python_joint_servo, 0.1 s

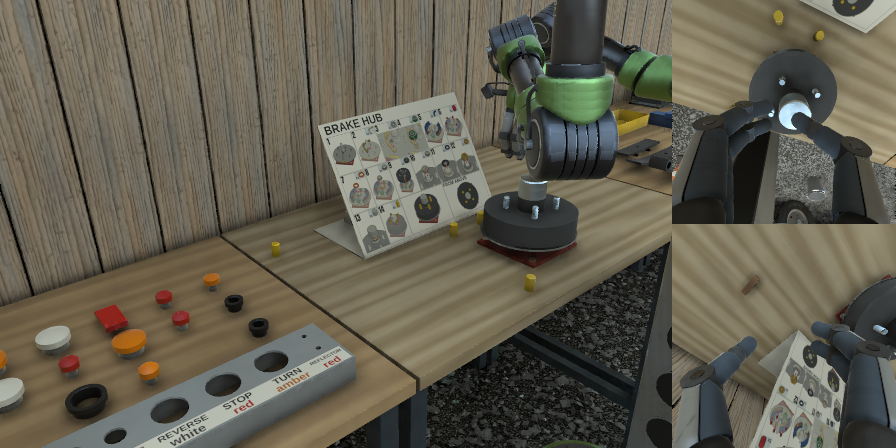R joints -4 -8 118 -25 -80 -141, 458 -239 213, 0 1 -100, -80 60 1, 59, tips 0 -39 145, 12 38 146, -12 37 146. L joints -37 -14 125 23 -79 145, 318 -13 218, -1 1 -100, 27 -96 -1, 20, tips 0 17 141, 12 -20 144, -12 -20 144. Torso joints 837. Base. Camera -415 961 618, 74 -52 -43, -59 -81 -5
right.servo_j([-0.072, -0.132, 2.063, -0.439, -1.391, -2.460])
right.gripper.move(0.059)
right.move_thumb(0.000, -0.039, 0.145)
right.move_index(0.012, 0.038, 0.146)
right.move_middle(-0.012, 0.037, 0.146)
left.servo_j([-0.653, -0.252, 2.185, 0.402, -1.374, 2.530])
left.gripper.move(0.020)
left.move_thumb(0.000, 0.017, 0.141)
left.move_index(0.012, -0.020, 0.144)
left.move_middle(-0.012, -0.020, 0.144)
torso.move(0.837)
base.move(0.000, 0.000, 0.000)

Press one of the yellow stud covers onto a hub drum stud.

right.servo_j([-0.010, -0.145, 2.042, -0.414, -1.335, -2.501])
right.gripper.move(0.060)
right.move_index(0.012, 0.038, 0.147)
right.move_middle(-0.012, 0.038, 0.146)
left.servo_j([-0.440, -0.224, 2.258, 0.419, -1.492, 2.517])
left.gripper.move(0.021)
left.move_thumb(0.000, 0.014, 0.142)
left.move_index(0.012, -0.017, 0.144)
left.move_middle(-0.012, -0.017, 0.144)
